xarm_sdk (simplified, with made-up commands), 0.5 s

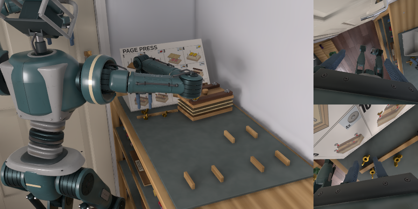R 321 -277 48, 0 0 -100, 18 -98 0, 40. L 389 150 310, 0 0 -100, 0 -100 0, 110. Base. Camera -982 -743 708, 86 27 -43, 28 -96 -4
right.set_servo_cartesian([320.8, -277.0, 48.4, 179.9, -0.2, 10.6])
right.set_gripper_position(309)
left.set_servo_cartesian([388.6, 150.1, 309.9, 180.0, 0.0, 0.0])
left.set_gripper_position(850)
base.move(0.0, 0.0, 0.0)

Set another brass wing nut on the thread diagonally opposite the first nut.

right.set_servo_cartesian([321.0, -277.2, 21.8, 179.9, -0.2, 10.1])
base.move(-0.2, -0.1, 0.0)
